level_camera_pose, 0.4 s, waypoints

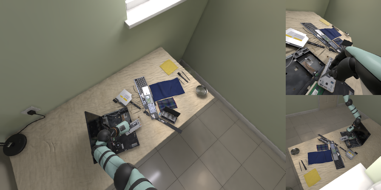R -140 902 111, -2 100 7, 85 -1 52, 0, tips 15 38 124, 21 53 125, 5 51 124, -12 43 55, -28 40 51. Base. Camera 1777, 0 93 38, 100 0 0
R465725278498600507585499552000t500500500i500500500m500500500r500500500l500500500 B500500500

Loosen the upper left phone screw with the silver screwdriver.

R465726278499600507578496562000t502516494i499489495m500495497r500499501
